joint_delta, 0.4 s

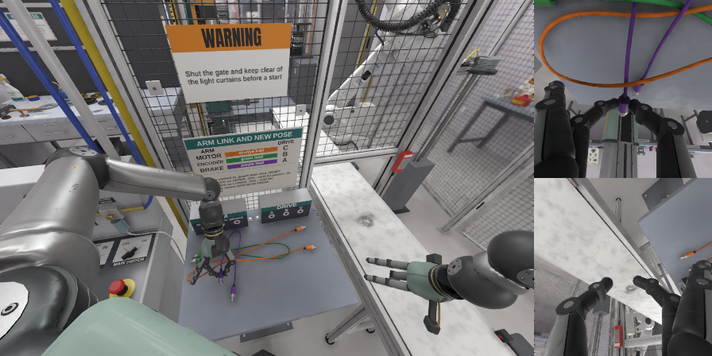R joints 104 57 -116 135 -69 -24 74, 451 -249 1085, 34 0 -94, 0 100 0, 29, tips 0 -24 145, 23 98 133, 0 22 147, -23 98 133. L joints 82 58 -117 106 -65 14 -104, 329 284 945, -41 -23 -88, 50 -86 -1, 11, tips 0 16 144, 23 -87 141, 0 -13 146, -23 -87 142. Torso joints 907. Base. Head 21 42. Camera 133 31 1640, 69 27 -67, 36 -93 0

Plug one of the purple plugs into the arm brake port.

R500500500500500500500499t500500500i500505495m500500500r500505495 L498564541521525513630489t500487495i500499500m500519491r500499500 B500500500 E499500
